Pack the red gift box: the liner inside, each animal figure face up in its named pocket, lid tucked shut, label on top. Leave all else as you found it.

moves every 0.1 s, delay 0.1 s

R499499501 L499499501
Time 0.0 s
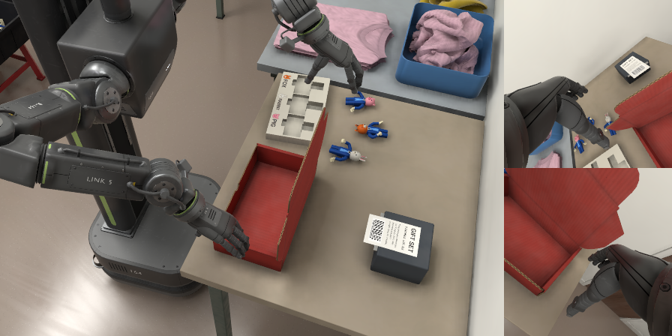C552 R486712372500600500597500474081t513490603i518589604m503590605r489590602l476588586e393641374 L543668439500600500403500526080t513510603i518411604m503410605r489410602l476412586e494626517

R499497501 L499498502
R499493501e501495499 L499493502e500495499
R499487501e501488499 L499487502e501488499
R499479501e501480499 L499479502e501480499
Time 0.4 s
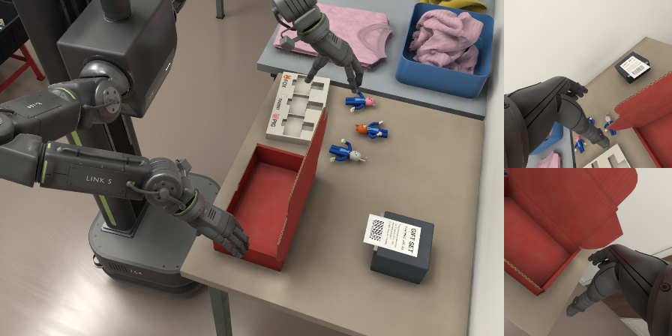C552 R486711371500600500597500474081t513490603i518589604m503590605r489590602l476588586e393640374 L543667439500600500403500526080t513510603i518411604m503410605r489410602l476412586e494625517

R499473502e501475499 L499473501e500476498
R499467502e500472501 L499467501e499473498
R499466501e500472501 L499466501e499473498
R500468501e500473500 L499468502e500474498
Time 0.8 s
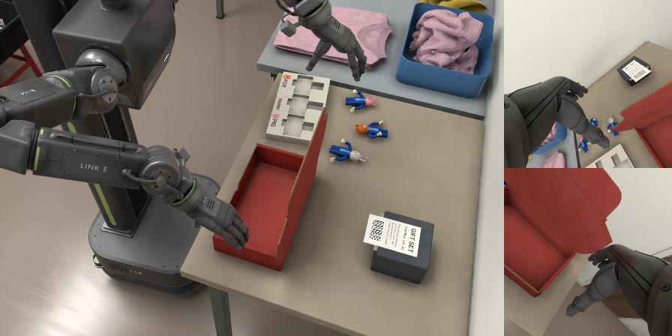C552 R486702372500600500597500474081t513490603i518589604m503590605r489590602l476588586e393633374 L543658439500600500403500526080t513510603i518411604m503410605r489410602l476412586e494618517

R500472501e501475499 L499472502e501475499
R500473501e501475499 L500473501e501475499
R499473501e501474499 L500473501e500474498
R499473501e501474499 L499474501e500474499
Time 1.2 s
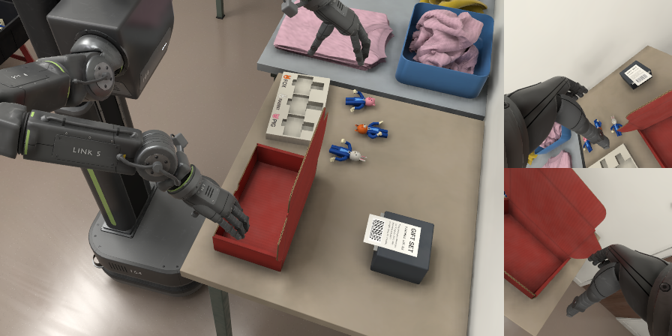C552 R486693371500600500597500474081t513490603i518589604m503590605r489590602l476588586e393624374 L543648439500600500403500526080t513510603i518411604m503410605r489410602l476412586e494609517

R499473502e501474499 L499473502e500474499
R499473502e501474499 L499473502e501474499
R499471502e501473499 L499471502e500474499
R499472501e501474499 L499472501e501474499
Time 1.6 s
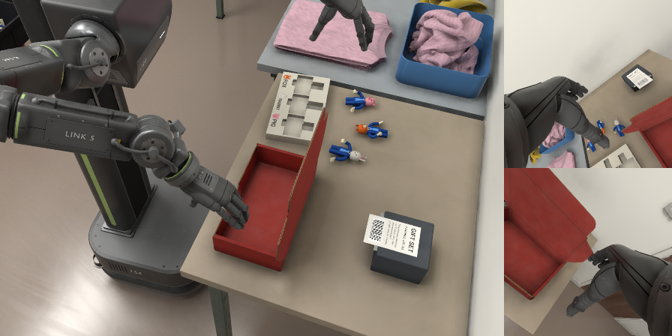C552 R486684372500600500597500474081t513490603i518589604m503590605r489590602l476588586e393615374 L543640439500600500403500526080t513510603i518411604m503410605r489410602l476412586e494600517

R499472501e501474499 L499473501e500474499
R499473501e501474499 L499473501e500474499
R499473501e501474499 L499473502e500474499
R499474502e502475499 L499474502e501474499
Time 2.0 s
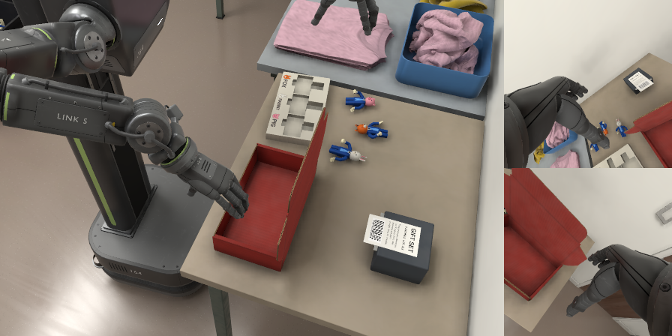C552 R486675371500600500597500474081t513490603i518589604m503590605r489590602l476588586e393606374 L543631439500600500403500526080t513510603i518411604m503410605r489410602l476412586e494591517

R499478502e503476497 L499479502e502475499
R499484502e503482497 L499485502e502481499
hold
hold
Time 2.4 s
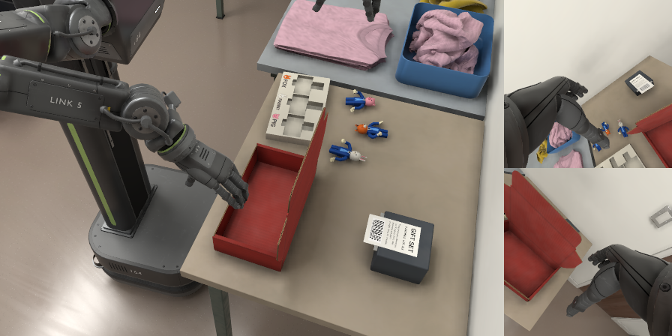C552 R486668372500600500597500474081t513490603i518589604m503590605r489590602l476588586e393597374 L543624439500600500403500526080t513510603i518411604m503410605r489410602l476412586e494582517

hold
hold
B501501498
B503508487
B507518470
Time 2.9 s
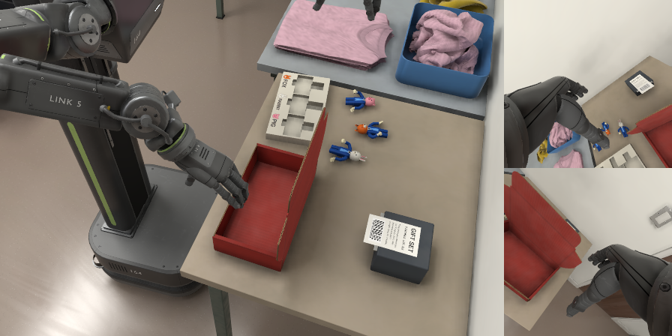C552 R486668371500600500597500474081t513490603i518589604m503590605r489590602l476588586e393596374 L543624439500600500403500526080t513510603i518411604m503410605r489410602l476412586e494581517

B512528453
B515534443
B517537438
B516536439
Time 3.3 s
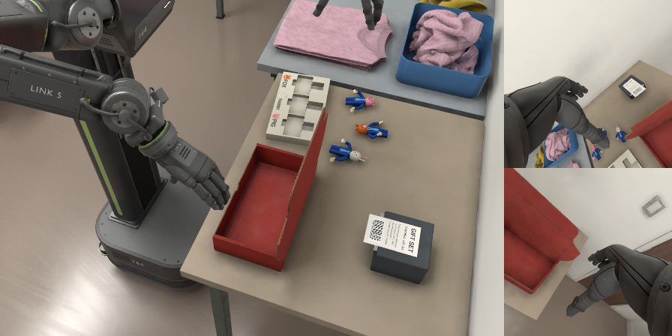C552 R477668372500600500593500462081t513490603i518589604m503590605r489590602l476588586e386596386 L543624432500600500407500538080t513510603i518411604m503410605r489410602l476412586e504581516

B514531447
B510522461
B505512480
hold
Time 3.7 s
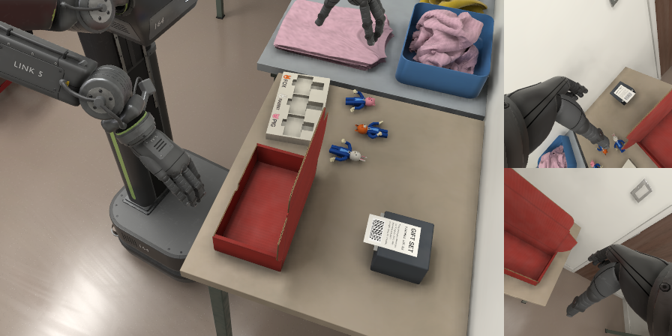C552 R468668375500600500585500448081t513490603i518589604m503590605r489590602l476588586e379596402 L542624424500600500415500552080t513510603i518411604m503410605r489410602l476412586e516581512

hold
hold
hold
R502499502
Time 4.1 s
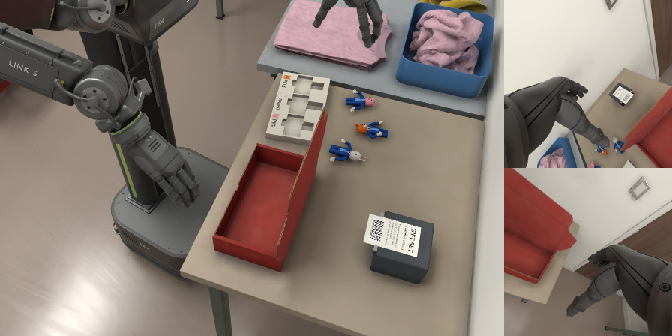C552 R466668374500600500585500447081t513490603i518589604m503590605r489590602l476588586e379596403 L541624423500600500415500553080t513510603i518411604m503410605r489410602l476412586e516581512

hold
hold
hold
hold
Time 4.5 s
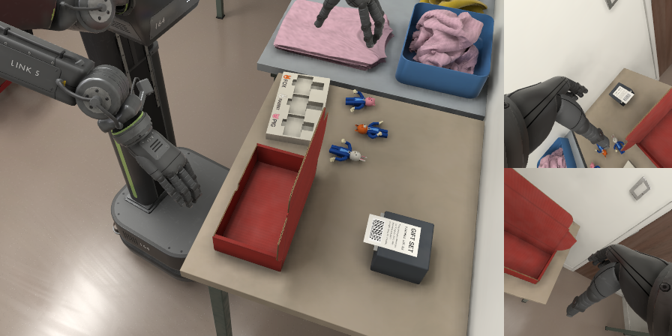C552 R467668375500600500585500447081t513490603i518589604m503590605r489590602l476588586e379596403 L542624423500600500415500553080t513510603i518411604m503410605r489410602l476412586e517581512

Lt500501500i500498500
Lt500507497i500492496m500495498r500498499
Lt500514493i500488493m500490494r500492496l500496497
Lt499517489i500483489m500483488r500486492l499491493
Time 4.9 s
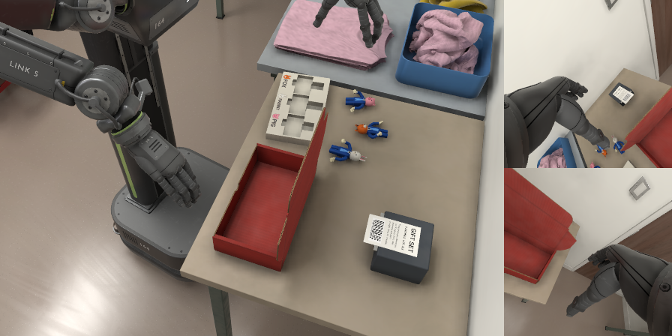C552 R467668374500600500585500447081t513490603i518589604m503590605r489590602l476588586e379596403 L541624423500600500415500553080t513512603i518410604m503409605r489409602l476412586e517581512

Lt499514489i500485489m500487491r500485490l498485486
Lt500507493i500489491m500491493r500491493l498487488
Lt501503496i500493493m500494496r500494495
Li500498497r500495495
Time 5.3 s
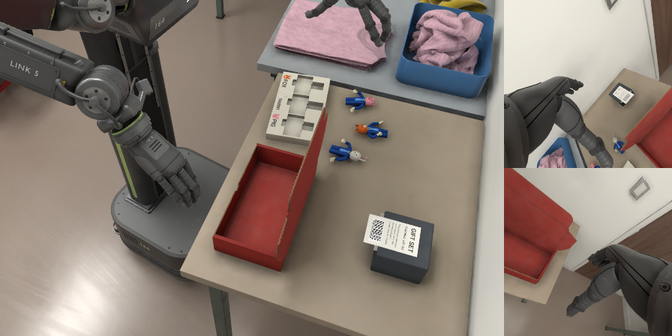C552 R467668374500600500585500447081t513490603i518589604m503590605r489590602l476588586e379596403 L541624423500600500415500553080t512530591i517394595m503393594r489394592l475400576e517581512

Li500497495l499497496
Li500499497r500498498l499497496
Li500497496
Li500498497
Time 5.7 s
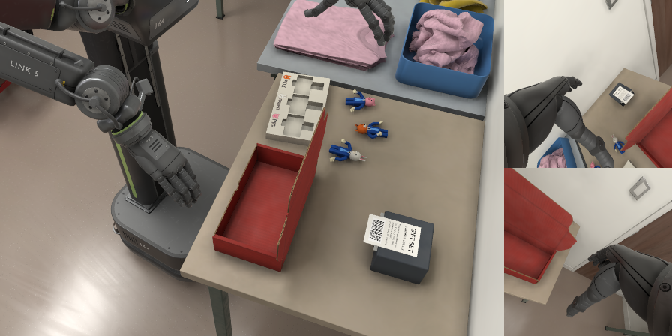C552 R467668374500600500585500447081t513490603i518589604m503590605r489590602l476588586e379596403 L541624423500600500415500553080t513531589i517392592m503389591r489389588l475397573e517581512

L500502504500501500500t500497503i500506504m500505503r500503503l502504504
L499512511500504499500t500491507i500508506m500510507r500509507l502505505
L498525520500508499500t500490508m500507505r500507506l501502502
L497539530500513498500t500497503i500500499m500501500r500506504l500500501
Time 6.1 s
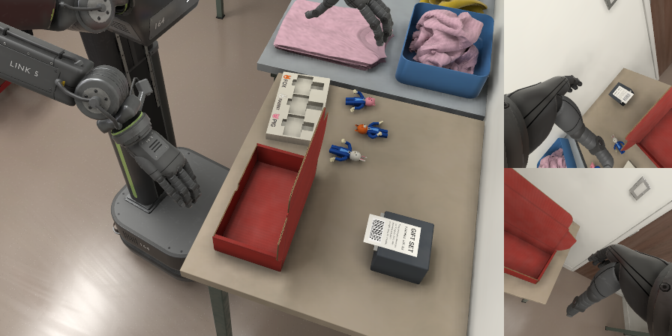C552 R467668374500600500585500447081t513490603i518589604m503590605r489590602l476588586e379596403 L541625424500600500416500554080t513528592i517395594m503394595r489392591l476401577e517581513

L496549538501516498500t500504497i500502501m500502501r500502501l500501501e528506537
L495555542501518498500t500502499i500504503m500504504r500504503e532513539
L494557543501519498500t500498501i500502503m500504504
L494558543501519498500i500503503m500503502
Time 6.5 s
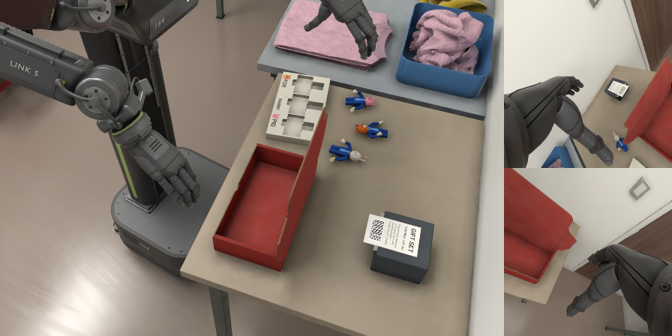C552 R467668375500600500585500447081t513490603i518589604m503590605r489590602l476588586e379596403 L540640434503600501426502567080t513526594i517399596m503398598r489398595l476403579e525582525

L493558543501519498500t500497502
L493558543501519498500t499497502
L493557544501519498500t500496502i500504502m500503501
L493558544501519498500t499500500i501500500m500501500e525534533
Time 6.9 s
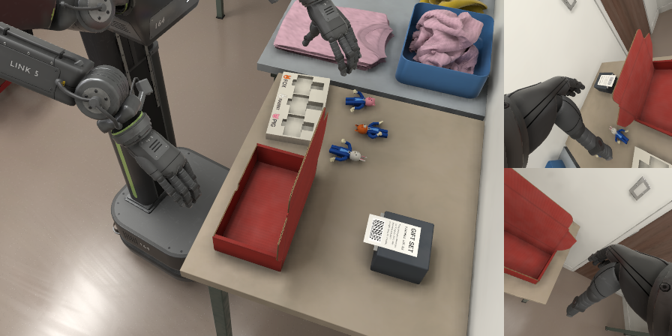C552 R467668374500600500585500447081t513490603i518589604m503590605r489590602l476588586e379596403 L539659448507600500442504581080t513521597i517401599m503401600r489401597l477403579e534588537

L493558544501519498500t500500501e527545535
L494558543501519498500i500499499m500499500e528557540
L494557543501519498500e525567545
L495558543501519497500t500500499e518572547
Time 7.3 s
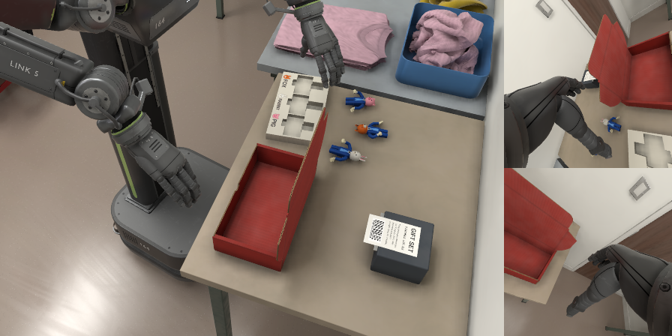C552 R467668374500600500585500447081t513490603i518589604m503590605r489590602l476588586e379597403 L537679462509600500462504592080t512520599i518402599m503402600r489401597l477403579e543602549

L495558543501519497500t500500499e510570551
L495558543501519497500e501564550
L495558542501519497500e494557546
L495559542501519497500e489546541
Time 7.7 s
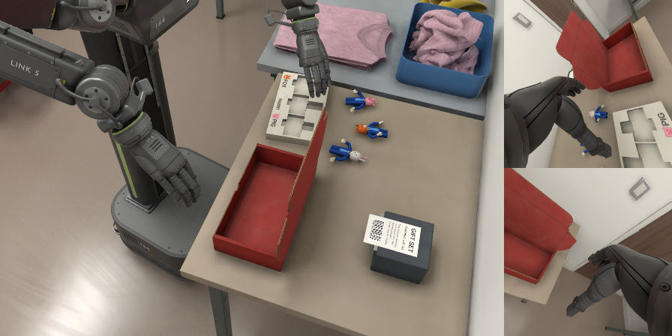C552 R467668375500600500585500447081t513490603i518589604m503590605r489590602l476588586e379596403 L535698476512599498483504599080t513520598i518402599m503402600r489401597l477403579e547625565

L495559541501519497500e487539535
L495559540501518498500e487532528
L495558539501518498500e489525520
L496551533501516498500e493518510
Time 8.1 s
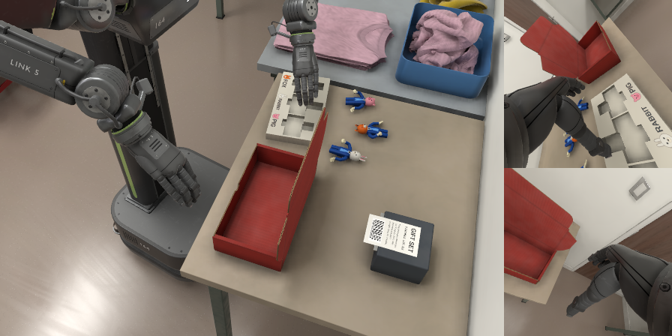C552 R467668375500600500585500447081t513490603i518589604m503590605r489590602l476588586e379596403 L534718489515599496505503600080t513520598i517402599m503402600r489401597l477403579e544639578

L496540525500512498500e496512505
L497524515500507499500e499506500
L498512508e500502500
Le500501500
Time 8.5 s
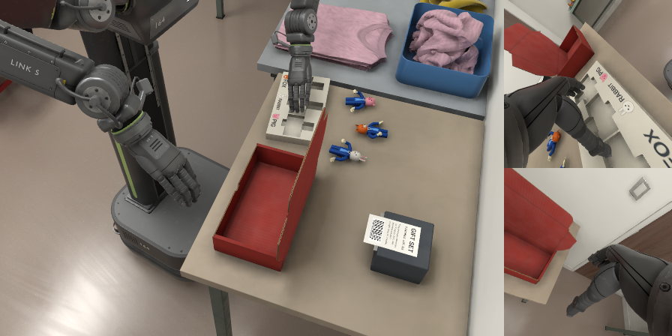C552 R467668375500600500585500447081t513490603i518589604m503590605r489590602l476588586e379596403 L533733498516599494521502598080t513520598i517402599m503402600r489401597l477403579e542644581

hold
hold
hold
hold
